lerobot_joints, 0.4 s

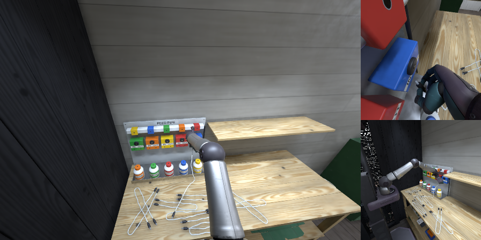R joints 6 65 10 50 -39 46 125, 811 -70 228, 50 29 -82, -2 -94 -35, 2, tips 19 34 106, 18 57 109, 6 46 61, -10 44 54, -22 43 50. Torso joints 834. Base. Camera 34 142 928, 87 -11 -47, -13 -99 0
{"j1.pos": 6.1, "j2.pos": 65.3, "j3.pos": 10.1, "j4.pos": 49.9, "j5.pos": -39.1, "j6.pos": 45.9, "j7.pos": 125.2, "grip.pos": 2, "thumb_x.pos": 18.7, "thumb_y.pos": 34.3, "thumb_z.pos": 106.5, "index_x.pos": 18.3, "index_y.pos": 56.6, "index_z.pos": 108.7, "middle_x.pos": 6.2, "middle_y.pos": 45.6, "middle_z.pos": 61.1, "ring_x.pos": -10.0, "ring_y.pos": 43.8, "ring_z.pos": 54.4, "little_x.pos": -22.1, "little_y.pos": 42.7, "little_z.pos": 49.5, "t1.pos": 834.4, "forward.pos": 0.0, "left.pos": 0.0, "turn_left.pos": 0.0}

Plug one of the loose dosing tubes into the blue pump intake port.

{"j1.pos": 6.1, "j2.pos": 66.0, "j3.pos": 10.3, "j4.pos": 48.8, "j5.pos": -39.2, "j6.pos": 45.1, "j7.pos": 124.0, "grip.pos": 0, "thumb_x.pos": 20.5, "thumb_y.pos": 49.1, "thumb_z.pos": 98.2, "index_x.pos": 22.1, "index_y.pos": 42.7, "index_z.pos": 99.8, "middle_x.pos": 6.7, "middle_y.pos": 45.2, "middle_z.pos": 61.6, "ring_x.pos": -10.1, "ring_y.pos": 44.1, "ring_z.pos": 55.4, "little_x.pos": -21.5, "little_y.pos": 42.6, "little_z.pos": 49.9, "t1.pos": 834.4, "forward.pos": 0.0, "left.pos": -0.1, "turn_left.pos": 0.0}
